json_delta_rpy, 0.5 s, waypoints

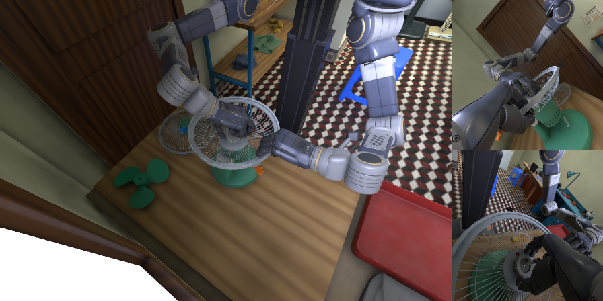R 465 1 199, -1 0 -100, -66 75 1, 51, tips 14 13 124, 24 80 125, 6 80 125, -10 40 66, -21 39 60. L 466 115 200, 4 -62 -78, 4 78 -62, 0, tips 15 -37 124, 21 -49 124, 5 -50 124, -12 -52 123, -27 -63 109. Base. Camera 788 240 686, -44 -38 -82, -56 82 -8

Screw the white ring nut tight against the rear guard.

{"right": {"position": {"x": 0.2, "y": -0.8, "z": 0.1}, "rotation": {"roll": -0.1, "pitch": -0.4, "yaw": 1.2}, "grip": 0.39, "thumb": {"thumb_x": 1.1, "thumb_y": 6.6, "thumb_z": 0.0}, "index": {"index_x": 0.0, "index_y": -2.4, "index_z": 0.0}, "middle": {"middle_x": 0.0, "middle_y": -2.5, "middle_z": 0.0}, "ring": {"ring_x": 0.0, "ring_y": 0.1, "ring_z": -0.1}, "little": {"little_x": 0.0, "little_y": 0.0, "little_z": -1.0}}, "left": {"position": {"x": -0.5, "y": 0.0, "z": 0.7}, "rotation": {"roll": -0.2, "pitch": 0.0, "yaw": 0.1}, "thumb": {"thumb_x": 1.8, "thumb_y": -30.9, "thumb_z": -14.4}, "index": {"index_x": -1.4, "index_y": 17.6, "index_z": -9.0}, "middle": {"middle_x": 0.0, "middle_y": 1.3, "middle_z": -0.9}, "ring": {"ring_x": 0.4, "ring_y": 2.5, "ring_z": -1.0}, "little": {"little_x": -0.3, "little_y": 2.8, "little_z": -0.5}}}
